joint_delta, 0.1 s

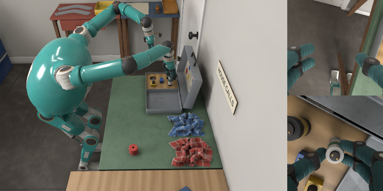R joints 131 37 -95 59 -73 77 -69, 658 -33 83, 13 6 -99, 46 -89 1, 17, tips 0 -20 146, 12 14 146, -12 15 146. L joints 133 73 -92 102 -81 81 -25, 565 207 127, 20 3 -98, 14 -99 0, 60, tips 0 39 145, 12 -38 147, -12 -38 147. Torso joints 354. Base. Camera 461 -1264 1014, 1 75 -66, 100 -4 -2

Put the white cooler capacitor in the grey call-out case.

R495495501490501500494485t500508497i500494498m500491497 L500500500501500500500501t500501500i500500500m500500500 B500500500
